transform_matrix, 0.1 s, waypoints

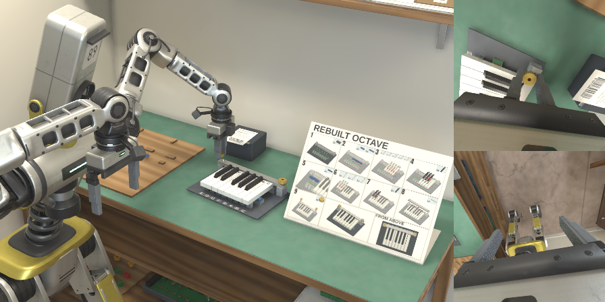R 322 -112 341, 0 0 -100, 0 -100 0, 110. L 150 603 84, 0 0 -100, -9 100 0, 25. Base. Camera 1093 -970 1033, -45 77 -46, 86 51 2
right matrix: 1.000 0.000 0.000 0.322 0.000 -1.000 0.002 -0.112 0.000 -0.002 -1.000 0.341; gripper: 0.110
left matrix: -0.996 -0.089 -0.002 0.150 -0.089 0.996 -0.003 0.603 0.002 -0.003 -1.000 0.084; gripper: 0.025
base: 0.000 0.000 0.000

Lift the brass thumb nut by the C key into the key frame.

right matrix: 1.000 0.000 0.000 0.322 0.000 -1.000 0.002 -0.113 0.000 -0.002 -1.000 0.341
left matrix: -1.000 -0.013 -0.002 0.145 -0.013 1.000 -0.004 0.584 0.002 -0.004 -1.000 0.089; gripper: 0.000
